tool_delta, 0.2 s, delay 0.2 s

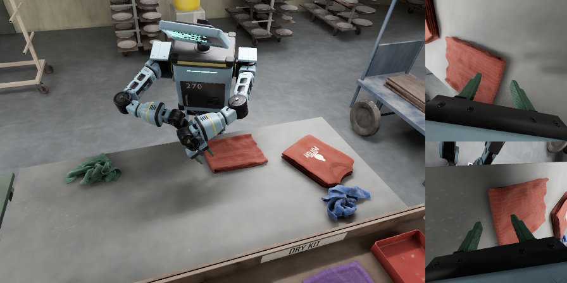R -66 1095 1261, 50 85 16, 80 -52 29, 63. L -6 1096 1112, 49 86 16, -80 52 -29, 63. Base. Camera 2004, 2 66 75, 100 -3 0

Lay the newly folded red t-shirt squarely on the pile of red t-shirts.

R512497533478498505497 L488512529522502505497 B500500500
